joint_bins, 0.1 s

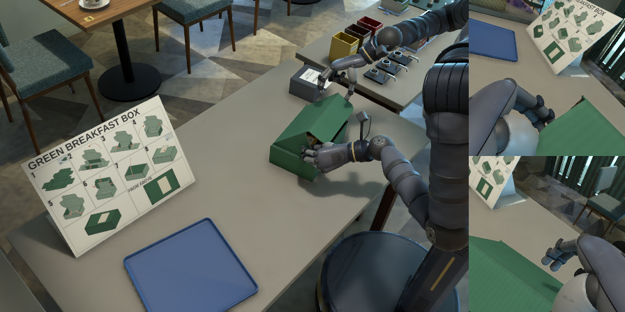R joints 32 49 -64 132 24 -57 69, 398 -55 220, -4 39 -92, 96 28 8, 64, tips 15 7 124, 24 86 125, 7 86 126, -10 40 66, -21 39 59. L joints -23 12 -40 112 -71 -65 152, 389 125 122, 82 -26 -51, -31 -95 -2, 0, tips 17 -38 124, 23 -53 124, 6 -51 124, -10 -43 55, -22 -42 50. Torso joints 830. Base. Camera 37 1020 1071, 39 -57 -72, -82 -57 0

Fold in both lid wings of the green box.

135 121 122 123 134 127 118 170 128 128 128 128 128 128 128 128 128 128 128 128 128 128 128 128 128 128 127 128 128 129 0 128 128 128 128 128 128 128 128 128 128 128 128 128 128 128 129 128 128 128
